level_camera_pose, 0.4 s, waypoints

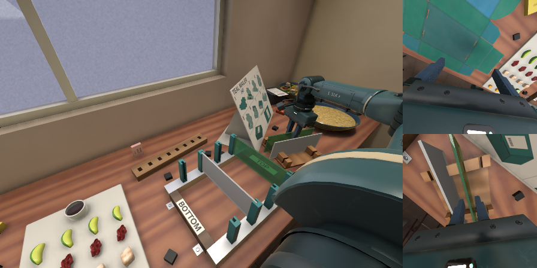R 371 411 554, 0 100 0, -28 0 96, 24. L -521 274 -88, 0 100 0, 58 0 81, 110. Base. Camera 490, 0 59 81, 100 0 0
R593603389500600500472500596024 L370569228500600500558500581110 B500500500

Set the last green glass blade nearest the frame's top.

R593608389501600500472500596000 L370568228
